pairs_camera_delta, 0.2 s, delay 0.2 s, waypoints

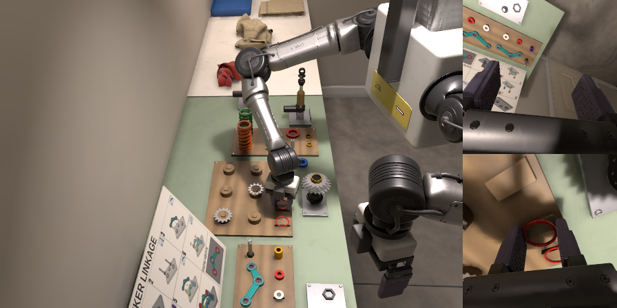R 163 154 1367, 7 76 64, 93 18 -31, 41. L 241 181 706, 6 76 64, 19 62 -76, 94. Base. Camera 1040, -6 -76 -64

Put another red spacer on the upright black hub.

R: position x=+16 y=-54 z=-46 rotation rx=+0.0 ry=+0.2 rz=+0.1 grip=-10 | L: position x=+0 y=+0 z=+0 | base forward=+0 left=+0 turn_left=+0.0
